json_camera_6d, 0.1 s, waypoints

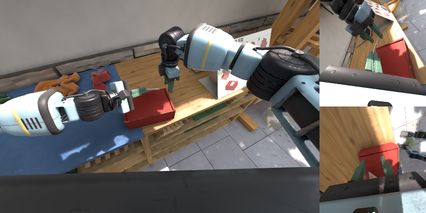R 42 -100 577, 0 60 80, 28 77 -58, 44. L -70 -67 501, 69 -32 65, 16 94 30, 0. Base. Head -1 53. Camera 557, 0 -59 -80
{"right": {"position": [0.042, -0.100, 0.577], "rotation": [0.961, -0.222, 0.164, 0.276, 0.769, -0.577], "gripper": 0.044}, "left": {"position": [-0.070, -0.067, 0.501], "rotation": [0.710, 0.096, -0.698, 0.163, 0.941, 0.296], "gripper": 0.000}, "base": [0.000, 0.000, 0.000], "head": [-0.026, 0.933]}

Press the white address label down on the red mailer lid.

{"right": {"position": [0.040, -0.101, 0.580], "rotation": [0.962, -0.221, 0.163, 0.275, 0.772, -0.573], "gripper": 0.044}, "left": {"position": [-0.069, -0.066, 0.501], "rotation": [0.709, 0.097, -0.699, 0.162, 0.942, 0.295], "gripper": 0.000}, "base": [0.001, 0.000, 0.000], "head": [-0.023, 0.933]}
